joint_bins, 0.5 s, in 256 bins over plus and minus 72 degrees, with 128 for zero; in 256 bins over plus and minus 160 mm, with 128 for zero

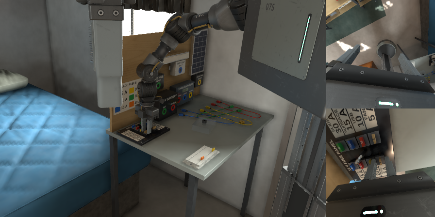R joints 54 70 -108 82 -37 -5 65, 328 -589 840, 0 0 -100, -59 80 0, 25. L joints 137 23 -133 84 -74 44 141, 564 290 1370, 0 0 -100, 0 -100 0, 110. Torso joints 927. Base. Camera 581 582 1453, -25 -89 -38, -97 25 5

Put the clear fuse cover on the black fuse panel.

140 146 125 160 118 115 123 57 128 128 128 128 128 128 128 255 128 128 128 128
